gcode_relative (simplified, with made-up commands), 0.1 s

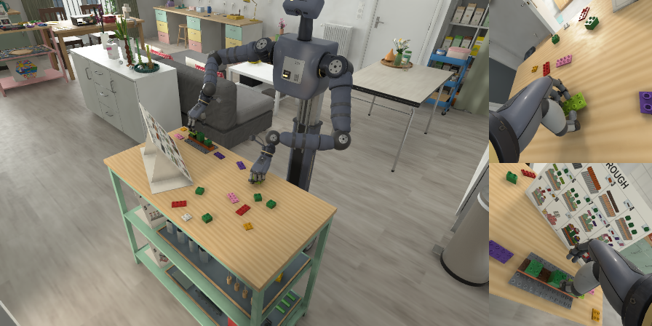R 502 -311 108, -1 0 -100, 100 -2 -1, 48, tips 15 15 124, 24 78 125, 6 78 125, -10 40 66, -21 39 60. L 521 137 7, 0 0 -100, -99 -17 0, 15, tips 17 -25 107, 18 -67 109, 7 -43 67, -9 -40 59, -21 -40 53. Base. Camera 1388 850 893, -61 -55 -57, -69 73 3

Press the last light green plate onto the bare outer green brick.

T1 G91 G1 X0.7 Y-0.3 Z0.3 A0.0 B0.0 C0.0 S48.3
T2 G91 G1 X-1.6 Y-0.1 Z10.7 A-0.1 B0.1 C1.8 S0.3
